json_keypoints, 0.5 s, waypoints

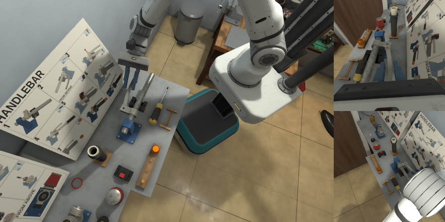R 554 -166 113, 56 61 -56, 74 -67 1, 21. Camera 685 174 745, -30 -26 -92, -85 52 13
{"arm": {"points": [486.2, -238.9, 180.5, 538.7, -152.2, 113.1, 569.3, -180.0, 113.7]}}

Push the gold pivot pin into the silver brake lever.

{"arm": {"points": [485.6, -239.4, 168.7, 538.1, -152.8, 101.1, 568.6, -180.8, 101.7]}}
